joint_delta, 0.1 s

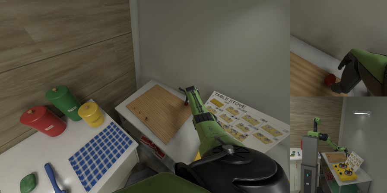R joints 32 35 46 -59 54, 544 -579 928, 0 0 -100, 38 -93 0, 28, tips 15 17 124, 15 76 125, 6 43 74, -10 40 66. Torso joints 860. Base. Head -18 48. Camera 125 -25 1614, 64 -21 -74, -31 -95 0

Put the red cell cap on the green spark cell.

R503498486515493499t500500500m500500499r500500500 B500500500
